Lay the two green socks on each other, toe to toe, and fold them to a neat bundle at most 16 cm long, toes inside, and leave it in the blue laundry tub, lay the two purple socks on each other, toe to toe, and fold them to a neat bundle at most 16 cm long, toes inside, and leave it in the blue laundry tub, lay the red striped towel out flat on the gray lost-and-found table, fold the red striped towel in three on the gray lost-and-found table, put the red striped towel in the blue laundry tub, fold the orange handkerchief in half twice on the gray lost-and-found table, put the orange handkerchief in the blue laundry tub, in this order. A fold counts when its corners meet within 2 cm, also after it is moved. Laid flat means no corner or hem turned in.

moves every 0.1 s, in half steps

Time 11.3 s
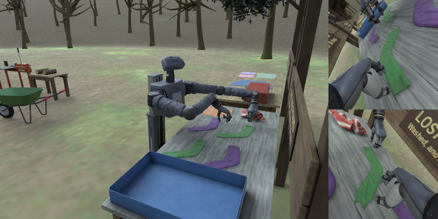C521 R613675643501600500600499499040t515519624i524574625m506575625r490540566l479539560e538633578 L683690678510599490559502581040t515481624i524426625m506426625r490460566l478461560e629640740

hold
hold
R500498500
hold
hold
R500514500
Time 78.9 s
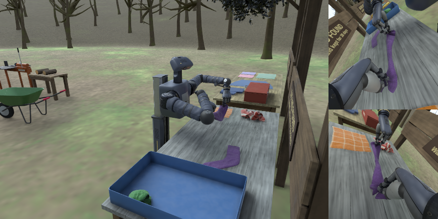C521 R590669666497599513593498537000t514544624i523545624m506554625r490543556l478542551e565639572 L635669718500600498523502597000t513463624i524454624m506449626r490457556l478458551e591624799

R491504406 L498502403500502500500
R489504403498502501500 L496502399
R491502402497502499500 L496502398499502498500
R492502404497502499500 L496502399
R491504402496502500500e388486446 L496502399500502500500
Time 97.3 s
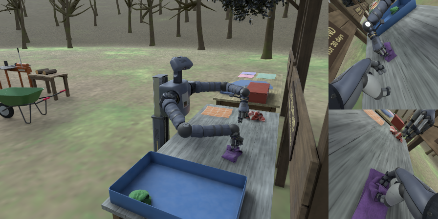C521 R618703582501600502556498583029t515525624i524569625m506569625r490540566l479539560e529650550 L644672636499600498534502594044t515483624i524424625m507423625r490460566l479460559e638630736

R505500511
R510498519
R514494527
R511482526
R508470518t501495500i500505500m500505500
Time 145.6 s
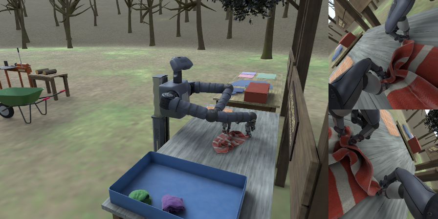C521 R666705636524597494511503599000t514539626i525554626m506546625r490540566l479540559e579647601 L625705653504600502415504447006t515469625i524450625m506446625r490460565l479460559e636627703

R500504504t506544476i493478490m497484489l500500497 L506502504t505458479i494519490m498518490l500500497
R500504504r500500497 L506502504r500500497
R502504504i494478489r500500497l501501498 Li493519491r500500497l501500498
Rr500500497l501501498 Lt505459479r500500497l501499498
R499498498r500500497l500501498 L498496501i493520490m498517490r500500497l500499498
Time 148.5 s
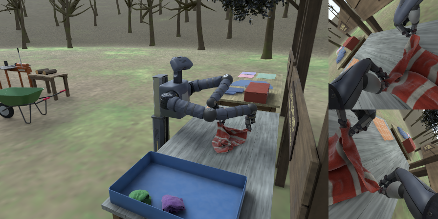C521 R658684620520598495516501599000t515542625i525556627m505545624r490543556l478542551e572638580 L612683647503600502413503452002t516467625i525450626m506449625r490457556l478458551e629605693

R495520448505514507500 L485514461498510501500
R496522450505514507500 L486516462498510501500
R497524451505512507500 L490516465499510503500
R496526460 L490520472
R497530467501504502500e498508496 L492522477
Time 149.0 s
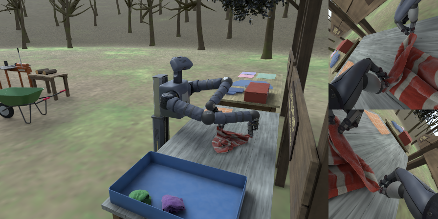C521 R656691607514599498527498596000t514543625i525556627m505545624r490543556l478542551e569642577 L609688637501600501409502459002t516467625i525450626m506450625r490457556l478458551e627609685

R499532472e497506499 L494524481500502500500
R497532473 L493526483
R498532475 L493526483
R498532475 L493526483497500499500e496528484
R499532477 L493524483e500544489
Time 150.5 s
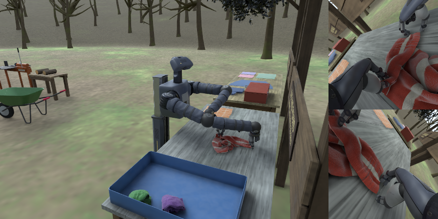C521 R656705595514599498528498596039t515520624i524575625m506574626r490541563l478539557e569647579 L606699629502600500409502459002t516467625i525450626m506450625r490457556l478458551e625624679

Rr500500502l500500502
Rr500500502
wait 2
R500498500
R499498498
R499498498
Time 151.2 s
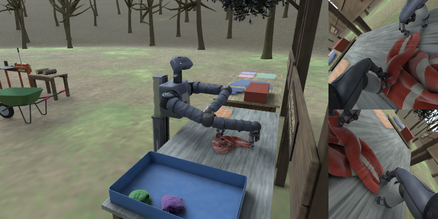C521 R656705595514599498528498596040t515519624i524575626m507575625r490540566l478539559e569646579 L606699629502600500409502459002t516467625i525450626m506450625r490457556l478458551e625624679

R499498498
hold
R497498499
hold
R499498498
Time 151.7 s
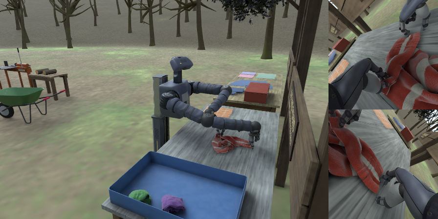C521 R655704595514599498528498596040t515519624i524575626m507575625r490540566l478539559e568646578 L606699629502600500409502459002t516467625i525450626m506450625r490457556l478458551e625624679

hold
R500498500
R500498500
R499498498
hold
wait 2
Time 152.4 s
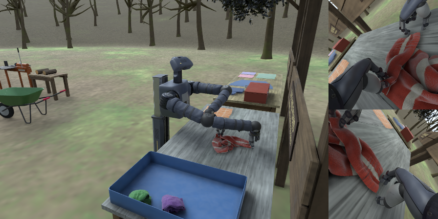C521 R655704594514599498528498596040t515519624i524575626m507575625r490540566l478539559e568646578 L606699629502600500409502459002t516467625i525450626m506450625r490457556l478458551e625624679

R498486501502502506500t500495500i500505500m500505500
R494472502507504510500
R483468512507504510500
R467476519504502509500
R462484518502502506500
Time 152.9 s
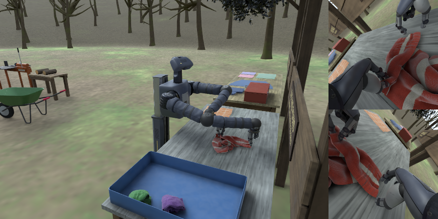C521 R652699596507600501530497595050t515515624i524579626m507580626r490540566l478539559e566644575 L606699629502600500409502459002t516467625i525450626m506450625r490457556l478458551e625624679

R466496517
R481514510
R495528504
R501536502
R501536502
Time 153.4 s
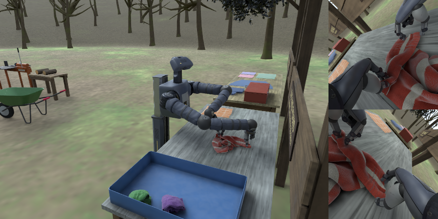C521 R647702599506600502531497595050t515514624i524579626m507580626r490540566l478539559e562648571 L606699629502600500409502459002t516467625i525450626m506450625r490457556l478458551e625624679

R500528500
R500516500t500506500i500496500m500495500e501500502
R500512500i500495500
R502510499t500506500i500495500m500495500
R500510500t500505500i500495500m500494500
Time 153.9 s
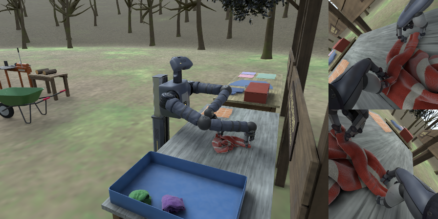C521 R647705600506600503531495595041t515520624i524576625m507575625r490540566l478539559e563649572 L606699629502600500409502459002t516467625i525450626m506450625r490457556l478458551e625624679

R500510500t500504500i500495500
Rt500504500i500495500m500494500
R500510500t500504500i500495500m500494500
R500510500t500504500i500495500m500494500
R500510500t500505500i500495500m500494500
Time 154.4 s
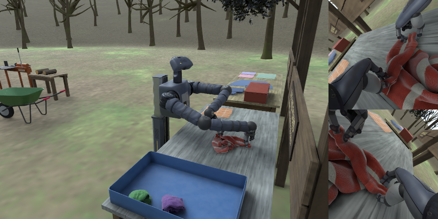C521 R647705601506600503531495595030t515525625i524572625m507568626r490540566l478539559e563649572 L606699629502600500409502459002t516467625i525450626m506450625r490457556l478458551e625624679

R500510500t500505500i500495500m500494500
Rt500505500i500495500m500494499
R500512500t500504500i500495500m500493499
Rt500505500i500495500m500494500
R499512498t500505500i500501500m500495500
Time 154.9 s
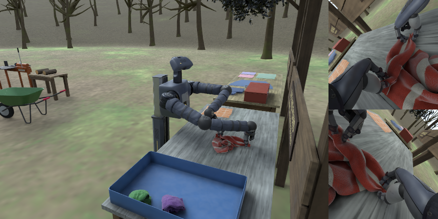C521 R648705602506600503531495595015t515532625i524567625m507559626r490540566l478539559e563649573 L606699629502600500409502459002t516467625i525450626m506450625r490457556l478458551e625624679

R499512498t500505500i500501500m499494500
R500512500t500505500m499493499
Rt500506499m500493499
R503512501t500507500m500498499
R503512501t500507499
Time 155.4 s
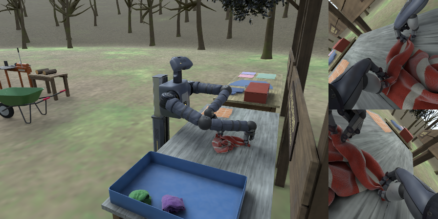C521 R648705603506600503531496595009t515536625i524565625m507555626r490540566l478539559e564649573 L606699629502600500409502459002t516467625i525450626m506450625r490457556l478458551e625624679

R501512502t501510497i500498500m499493497
Rt502524490i499491498m499485494r500500498l501500498
R501512502t505536481i498484495m498479489r500500497
R500510500t505540477i498483494m497477487l501500497 L500500500
R498500496r500500497 L496498502e500508500
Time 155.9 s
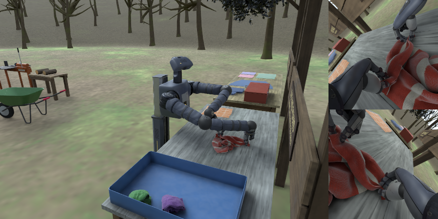C521 R648705603506600502531496595003t515539625i523560624m507555626r490540563l479539557e564649573 L606699629502600500409502459002t516467625i525450626m506450625r490457556l478458551e625624679

R498488496r500500497l501500498 L494496502e501514502
R499472498t505538478l500500498 L489492505
R500454500r500500497l500500498 L486486508
R499444498l500500498 L486472508
R498442494t505539478i497487495m497476487r500501497l500501498e497466488 L488460507
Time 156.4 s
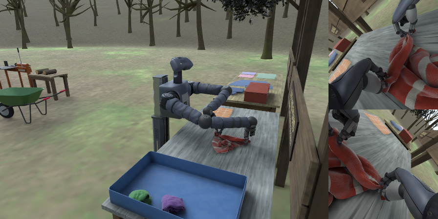C521 R648696603506600502531496595002t515540625i524559624m507555626r490540559l479539554e563645571 L603695631502600500409502459002t516467625i525450626m506450625r490457556l478458551e625625680

R496440491l500501498 L493448503e499454503
R494440492 L496442502e494438501
R495450493r499501499l500501499 L494452502e492440501
R496464495 L494466502503500501500e491456499
R499482498l500501499 L498482501e496480500
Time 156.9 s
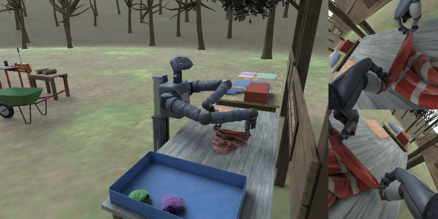C521 R647682601506600502531496595002t515540625i523559624m506555627r490542557l478541551e562637568 L601682631502600501409502459002t516467625i525450626m506450625r490457556l478458551e624611680

Rr500501499 Le501498502
L502500499
Rr500501499
hold
R500498500 L501498502
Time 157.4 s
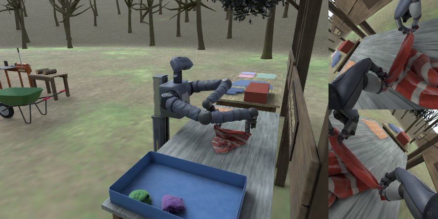C521 R647682601506600502531496595002t515540625i523559624m506555627r490543556l478542551e562637568 L602682631501600501409502459002t516467625i525450626m506450625r490457556l478458551e624611680

R500492496500506500500 L506492504500504500500e501486506
R502482490502512499500 L515484505501510497500e498468510
R503470481504520498500 L525470507503516497500e495442519
R505460476504528500500 L533458512505520496500e491424530
R505452472506534499500 L539452514507522495500e497436538
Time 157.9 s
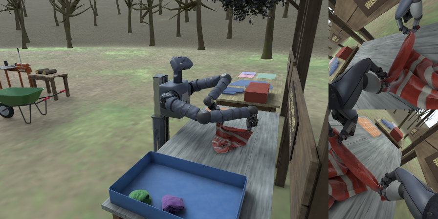C521 R648676597506600504545494589002t514540625i523559624m506555627r490543556l478542551e559634565 L607675633504600503405505469002t517467625i525450626m506450625r490457556l478458551e623599685

R505450472506534499500 L542450512507524495500e504456544
R505450472506534498500i498487495 L546450511507524495500e508464549
R502454475506536498500 L546452511504524494500e509468551
R499452477505536496500 L545452509504526494500
R499452477504536494500 L545452509503524492500
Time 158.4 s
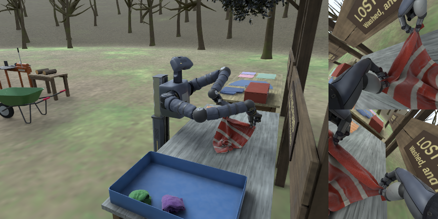C521 R649663590510599506569489571002t514540624i523558624m506555627r490543556l478542551e551628558 L618663636510599506401510490002t517467625i525450626m506450625r490457556l478458551e625589698

R499452477504534494500 L547452508503524492500
R500452478504534494500 L549452507503524492500
R498450481503536492500 L548450506501524493500
R497448482503536492500 L547448504501526493500
R496446484503534492500 L548446501501526491500
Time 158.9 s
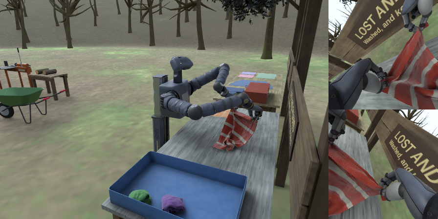C521 R649648584519598505589481541002t513540624i523558623m506556627r490543556l478542551e543621553 L633648638519598505403517517002t518466625i525449626m506450625r490457556l478458551e626584713

R495442487503534492500 L550444500501524491500
R495442487503536492500e478458494 L552442500501524491500
R495442489503536492500 L552442500498524490500
R493440490501534491500 L552440500498524490500
R494436492501534491500i498488495 L551436498498524490500
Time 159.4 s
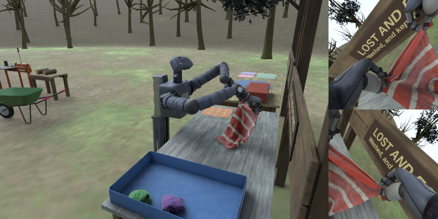C521 R648632580528596500596472510001t512540624i523558623m506556628r490543556l478542551e538611552 L648632637528596500411526538001t518466625i525449626m506450625r490457556l478458551e626583727

R495430493502536488500t508539478m497475485 L550430494498524490500
R495424498502534488500 L549426492497524488500
R493420499500534489500e500452515 L551422491495524487500
R494420501497534488500e502450519 L551420491495524487500
R496418500496532486500m496474485e507454521 L547416493495522489500e494494516
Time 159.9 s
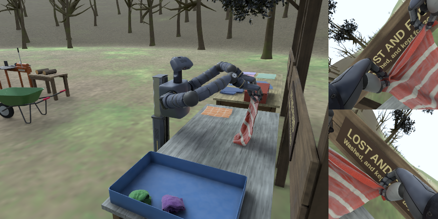C521 R646611579537592489590462479002t512540624i523558623m508556628r490543556l478542551e538600555 L662611634537592490426536557001t519465625i525449626m506450625r490457556l478458551e626584735

R496414500499530487500e510456524 L544414492493520488500e495492509
R496414500497526488500e511456526 L539414490493518488500e497494503
R496420502495522489500e509458527 L535420491493516490500e497496497
R496438502496518491500 L525438493494512492500
R496460500498512494500 L516460497497508493500
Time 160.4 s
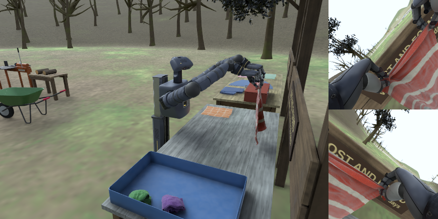C521 R646589580543587478578451461002t511540624i523558623m507557628r490543556l478542551e540589562 L672589631543588478440546565001t519465625i525449626m506449625r490457556l478458551e625582735

R498482496 L510480498498504496500
R498494496
R498500496500500500500 L503502501
hold
hold
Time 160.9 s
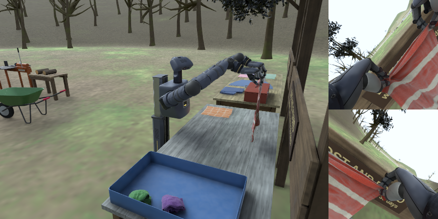C521 R646587580544587476576450459001t511541624i523558623m507557628r490543556l478542551e541587563 L673586631544586476442548566001t519465625i525449626m506449625r490457556l478458551e625582734

hold
hold
hold
hold
hold
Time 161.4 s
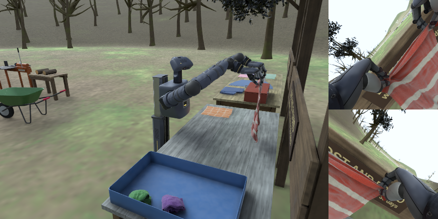C521 R646587580544587476576450459001t511541624i523558623m507557628r490543556l478542551e541587563 L673586631544586476442548566001t519465625i525449626m506449625r490457556l478458551e625582734

hold
hold
hold
hold
R498500496 L501500502
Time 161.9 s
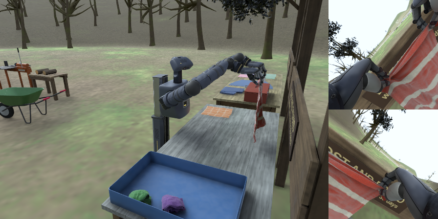C521 R646587580544587476576450459001t511541624i523558623m507557628r490543556l478542551e541587563 L673586631544586476442548566001t519465625i525449626m506449625r490457556l478458551e625582734

R498488496e497486499 L501488502e498484501
R498470496e497470499 L501470502e498466501
R497460499e499462498 L499460503e500460500
R497464499e498462496 L499464503e501462502
R498476496e498472496 L501476502e501470502
